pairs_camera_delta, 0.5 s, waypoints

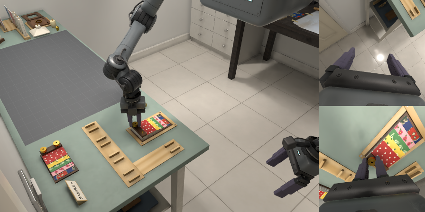R -101 69 1133, 2 77 64, 100 -2 -1, 24. L 331 201 771, -46 65 60, 11 -63 77, 94. Base. Camera 830, -2 -77 -64

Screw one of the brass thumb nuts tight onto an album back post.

R: position x=+0 y=+0 z=+0 rotation rx=+1.4 ry=+45.5 rz=+38.2 grip=-10 | L: position x=+0 y=+0 z=+0 | base forward=+0 left=+0 turn_left=+0.0
